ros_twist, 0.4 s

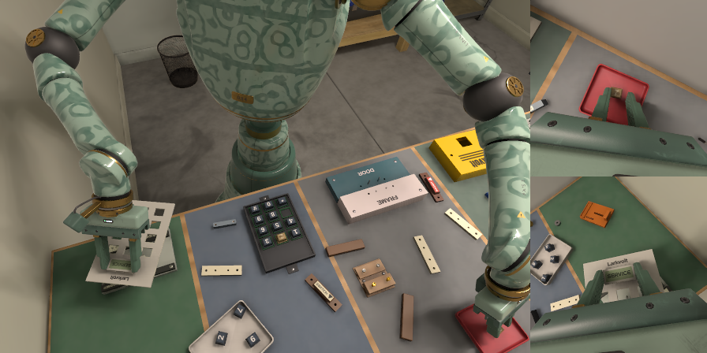R 605 -79 119, 58 15 -80, 25 -97 0, 52. L 435 673 39, 27 38 -88, 80 -60 -1, 27. Base. Camera 704 267 738, -53 -20 -83, -35 94 0

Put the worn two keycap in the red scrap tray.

right_twist: {linear: {x: 0.000, y: 0.000, z: 0.000}, angular: {x: 0.00, y: 0.00, z: 0.00}}
right_gripper: {position: 0.042}
left_twist: {linear: {x: -0.019, y: -0.178, z: 0.107}, angular: {x: 0.02, y: -0.02, z: -0.09}}
left_gripper: {position: 0.027}
cmd_vel: {linear: {x: 0.000, y: 0.000}, angular: {z: 0.000}}
